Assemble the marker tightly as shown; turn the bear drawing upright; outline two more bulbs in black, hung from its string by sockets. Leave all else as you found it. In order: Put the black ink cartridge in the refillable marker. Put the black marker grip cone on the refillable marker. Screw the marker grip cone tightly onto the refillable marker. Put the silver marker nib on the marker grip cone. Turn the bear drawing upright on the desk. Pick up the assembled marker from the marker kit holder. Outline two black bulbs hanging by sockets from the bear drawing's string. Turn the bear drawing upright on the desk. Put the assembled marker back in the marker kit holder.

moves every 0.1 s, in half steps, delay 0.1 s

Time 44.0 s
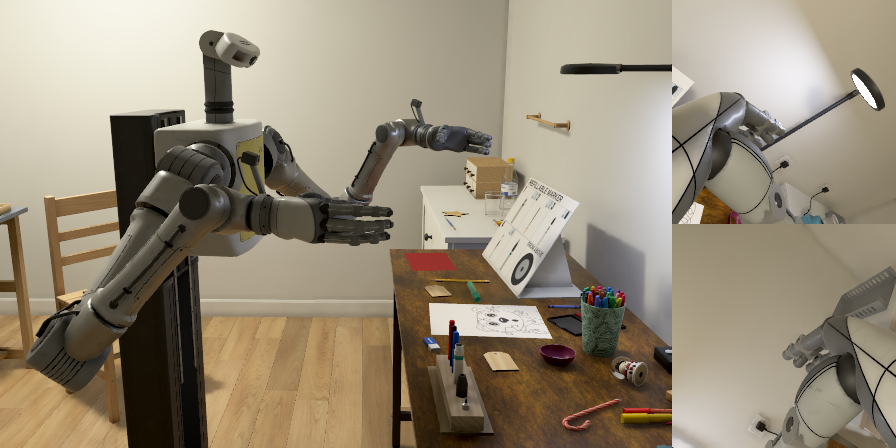C514 R511562501593505538538502407104t509490633i525612635m507613635r489613631e391618493 L579553663503502400401490497104t509510633i525388635m507387635r489387631e500619734

B507437522
B507437522
B507442520
B505451517
B504462513
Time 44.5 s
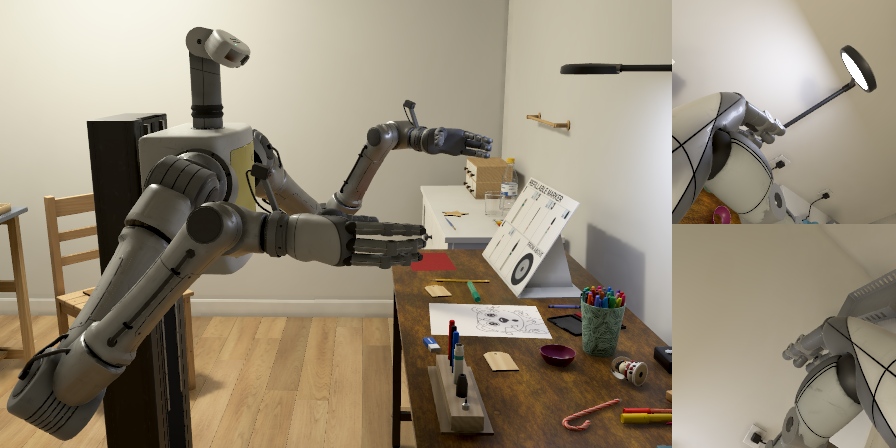C514 R519563475589505545545502410104t509490633i525612635m507613635r489613631e400618460 L575552642511502401401490489104t509510633i525388635m507387635r489387631e490619709

B502476508
hold
hold
hold
hold
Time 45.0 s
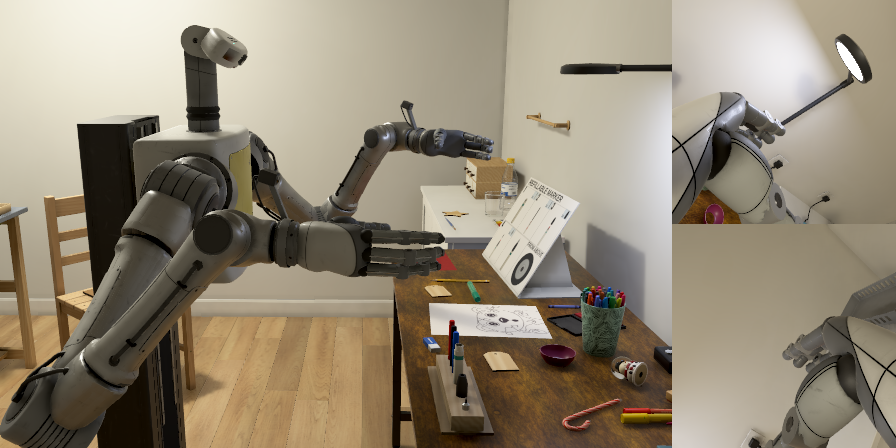C514 R522563467588505547547502412104t509490633i525612635m507613635r489613631e404618448 L574552636513502401401490487104t509510633i525388635m507387635r489387631e487619699

hold
hold
hold
hold
hold
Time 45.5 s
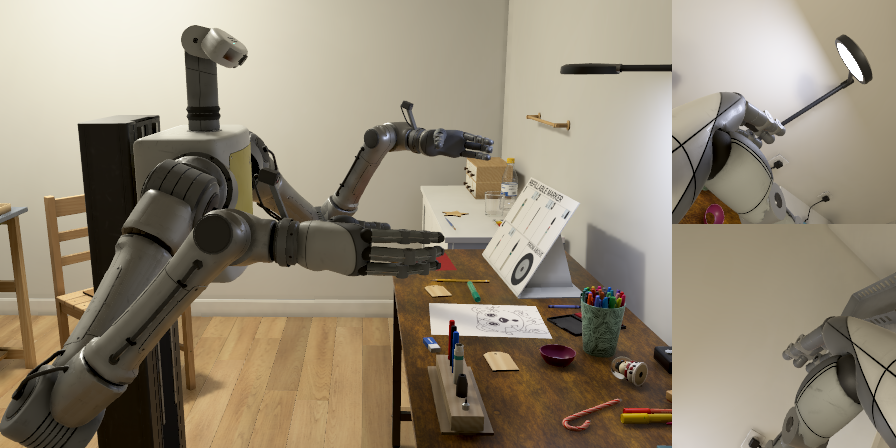C514 R522563467588505547547502412104t509490633i525612635m507613635r489613631e404618448 L574552636513502401401490487104t509510633i525388635m507387635r489387631e487619699

hold
hold
hold
Rr499486501
Rr499458493
Ri501500500r500436464
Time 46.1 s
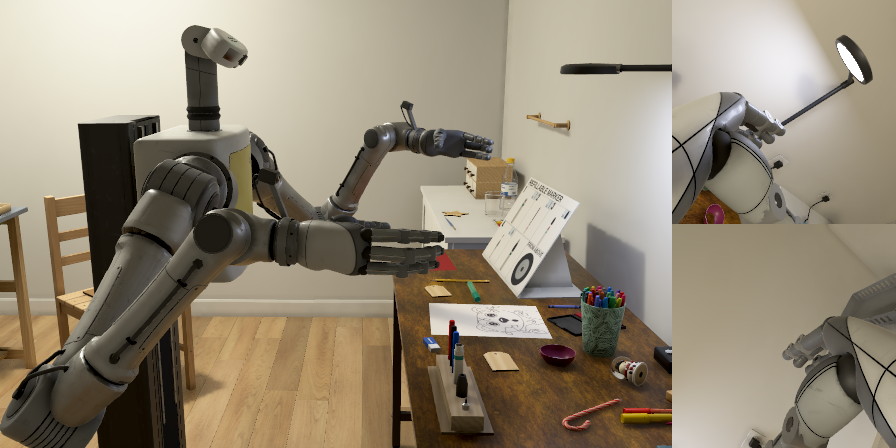C514 R522563468588505547547502412104t509490633i525612635m507613635r488604632e404618448 L574552636513502401401490487104t509510633i525388635m507387635r489387631e487619699

Rr501450445
Rr502476454
Rr501495479
Rr501499493
Rt500503501i500499500m500499500r500500495 Lt500499500i500501500m500501500r500501500
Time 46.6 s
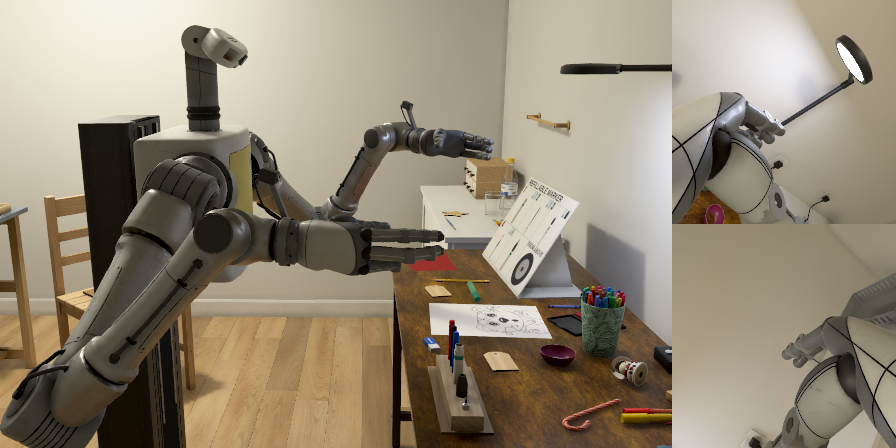C514 R522563468588505547547502412104t509490633i526612635m507613635r489543576e404618448 L574552636513502401401490487104t509510633i525388635m507387635r489387631e487619699

R497496500t501506501i500495501m500496500 L497496500t501496501i500504501m500504500r500504500
R497494500t501509500i500492500m500493500 L497494500t501493500i500507500m500508500r500508500
R497494500t502510500i500491500m500490500 L497494500t501491500i500509500m500510500r500510500
Rt502509500i500491500m500489500 Lt502490500i500510500m500510500r500510500
Rt502510500i500490500m500489500 Lt502490500i500510500m500510500r500510500
